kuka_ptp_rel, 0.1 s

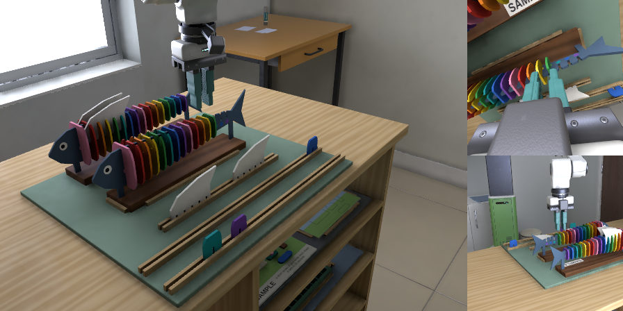R joints -70 74 104 69 -79 -71 -10, 796 278 938, 0 0 -100, 14 -99 0, 16. Torso joints 584. Camera 25 604 1259, 78 -40 -48, -47 -88 -2

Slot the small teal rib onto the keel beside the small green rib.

PTP_REL {A1 -2.41, A2 0.19, A3 0.64, A4 2.36, A5 0.46, A6 0.06, A7 3.91}
GRIP(19.8)
